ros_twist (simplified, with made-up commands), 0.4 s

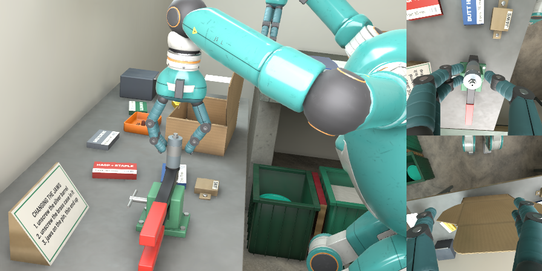R 364 -76 279, 0 0 -100, 0 100 0, 126, tips 0 -75 146, 12 74 147, -12 74 147. L 471 407 139, 0 0 -100, -99 -16 0, 34, tips 0 26 146, 12 -25 146, -12 -25 147. Base. Camera 261 1222 480, 18 -92 -35, -97 -23 10

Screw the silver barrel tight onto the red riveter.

right_twist: {linear: {x: 0.000, y: 0.000, z: 0.000}, angular: {x: 0.00, y: 0.00, z: 0.00}}
right_gripper: {position: 0.126}
right_thumb: {thumb_x: 0.000, thumb_y: 0.000, thumb_z: 0.000}
right_index: {index_x: 0.000, index_y: 0.000, index_z: 0.000}
right_middle: {middle_x: 0.000, middle_y: 0.000, middle_z: 0.000}
left_twist: {linear: {x: 0.004, y: -0.003, z: 0.003}, angular: {x: -0.01, y: -0.02, z: 2.09}}
left_gripper: {position: 0.034}
left_thumb: {thumb_x: 0.000, thumb_y: 0.000, thumb_z: 0.000}
left_index: {index_x: 0.000, index_y: 0.000, index_z: 0.000}
left_middle: {middle_x: 0.000, middle_y: 0.000, middle_z: 0.000}
cmd_vel: {linear: {x: 0.000, y: 0.000}, angular: {z: 0.000}}
